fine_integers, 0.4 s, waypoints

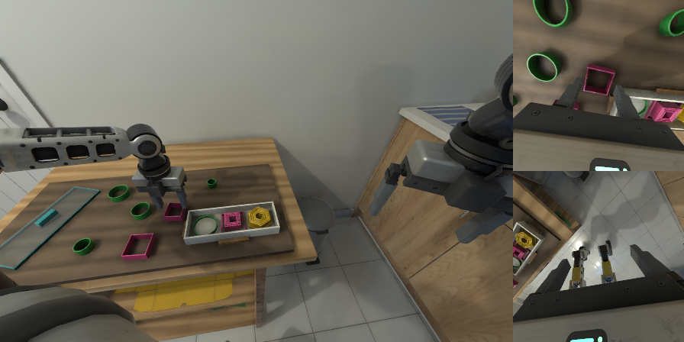R 378 -129 1039, 0 0 -100, 0 -100 0, 110. L 340 395 864, 0 0 -100, 42 -91 0, 59. Base. Camera 117 34 1291, 69 30 -66, 40 -92 0
37752,-12912,103935,-31413,4,-5,11000,33988,39518,86361,30666,6712,-60,5855,0,0,0

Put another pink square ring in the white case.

37741,-12902,103913,-31413,1,-5,11000,33968,39594,84608,30671,6717,-43,6155,-18,2,-1
